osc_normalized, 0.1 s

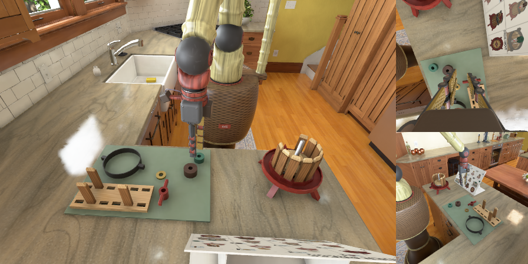R 567 -142 231, 0 1 -100, 98 -20 0, 28. Base. Camera 1028 -127 653, -79 -1 -62, -2 100 1

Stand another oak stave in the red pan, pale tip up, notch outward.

[0.056, -0.175, -0.010, -0.003, 0.000, 0.039, 0.57, 0.000, 0.000, 0.000]
